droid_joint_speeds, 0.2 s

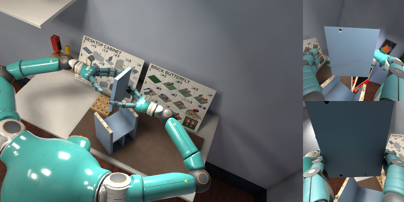R joints 65 76 -43 117 -11 35 -147, 415 -53 394, 2 100 0, 94 -2 -34, 126, tips 0 -78 144, 12 75 145, -12 75 145. L joints 77 68 -46 113 -20 32 -133, 425 -2 443, -1 -100 0, -94 1 33, 126, tips 0 89 137, 12 -88 138, -12 -88 138. Torso joints 469. Base. Camera -187 -340 1284, 58 13 -80, 39 -91 13

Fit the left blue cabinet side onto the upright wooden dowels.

[0.00, 0.00, 0.00, 0.00, 0.00, 0.01, 0.00, 0.04, 0.000, 0.000, 0.000, 0.000, 0.000, 0.000, 0.000, 0.000, 0.000, 0.04, -0.11, -0.05, -0.03, -0.06, -0.08, 0.01, 0.00, 0.000, 0.000, 0.000, 0.000, 0.000, 0.000, 0.000, 0.000, 0.000, 0.000, 0.000, 0.000, 0.00]
